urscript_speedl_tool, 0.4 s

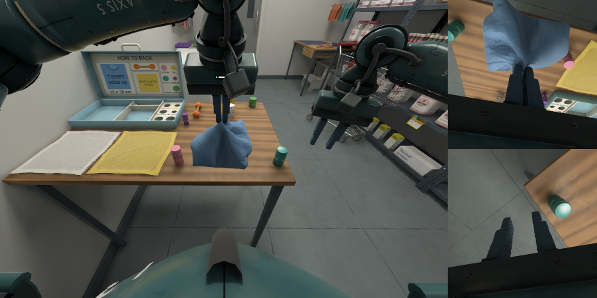R 259 250 307, -5 100 -2, -91 -4 41, 28. L -5 166 293, 0 96 27, -100 0 0, 3. Base. Head 0 42. Camera 409, 0 67 74, 100 0 0

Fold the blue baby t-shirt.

speedl(in_tool([0.000, 0.000, 0.000, 0.00, 0.00, 0.00]), a=5) # right
rq_move(190) # right
speedl(in_tool([-0.081, 0.000, 0.036, 0.00, -0.02, 0.00]), a=5) # left
rq_move(255) # left
set_base([0.000, 0.000, 0.000])
set_head([0.00, 0.00])
